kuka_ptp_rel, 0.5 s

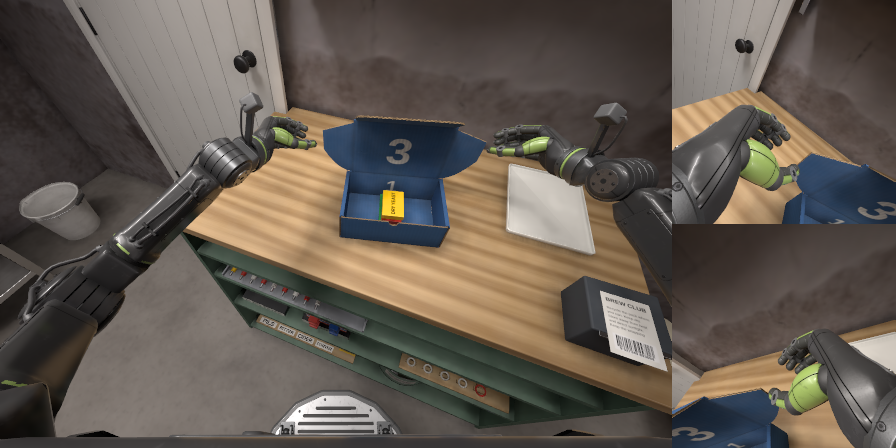R joints 26 58 -18 92 69 -32 66, 613 -353 188, 51 75 -42, 83 -56 1, 35, tips 15 22 124, 21 72 125, 4 72 125, -12 73 122, -27 75 109. L joints 47 31 -46 97 24 -44 104, 640 64 186, 41 -80 -44, -89 -45 -1, 36, tips 15 -22 124, 21 -72 125, 4 -72 125, -12 -73 122, -28 -74 109. Torso joints 457. Base. Head 0 52. Camera 99 -2 559, 62 0 -79, 0 -100 0

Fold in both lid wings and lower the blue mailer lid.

R: PTP_REL {A1 -3.89, A2 -3.21, A3 2.86, A4 7.11, A5 -17.22, A6 -1.71, A7 14.86}
R: GRIP(27.0)
R: SET_thumb({thumb_x -0.2, thumb_y 4.9, thumb_z -0.8})
R: SET_index({index_x -0.4, index_y -2.5, index_z 0.0})
R: SET_middle({middle_x 0.0, middle_y -1.7, middle_z 0.0})
R: SET_ring({ring_x 0.0, ring_y -4.1, ring_z 0.0})
R: SET_little({little_x 0.0, little_y -3.9, little_z 0.0})
L: PTP_REL {A1 2.31, A2 -3.91, A3 -1.95, A4 -4.77, A5 1.51, A6 3.20, A7 -3.40}
L: GRIP(27.3)
L: SET_thumb({thumb_x 0.2, thumb_y -6.1, thumb_z -0.7})
L: SET_index({index_x 0.0, index_y 2.5, index_z 0.1})
L: SET_middle({middle_x 0.0, middle_y 1.3, middle_z -0.1})
L: SET_ring({ring_x 0.0, ring_y 3.9, ring_z 0.0})
L: SET_little({little_x -0.1, little_y 4.0, little_z 0.0})
SET_base({forward 0.0, left -0.3, turn_left 0.00})
